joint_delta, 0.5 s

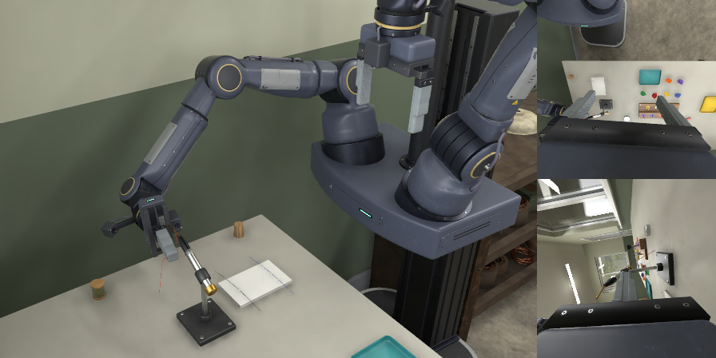R joints -1 78 -4 55 81 75 142, 644 61 905, 10 100 -1, -7 0 -100, 0. L joints 0 -2 12 82 -20 104 8, 351 276 1210, 0 0 -100, 0 100 0, 110. Torso joints 492. Camera 926 882 1567, -44 -74 -51, -86 51 0

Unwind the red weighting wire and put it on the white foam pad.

R502471505569503492460501
